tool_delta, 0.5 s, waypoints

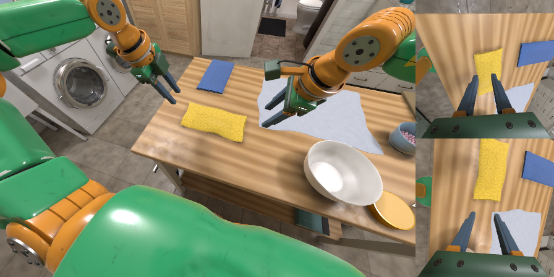R 167 298 258, -13 94 31, 27 -27 92, 44. L -102 298 339, 28 94 20, 26 -27 93, 30. Camera 464, 0 85 52, 100 0 0

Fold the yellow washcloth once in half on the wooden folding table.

done
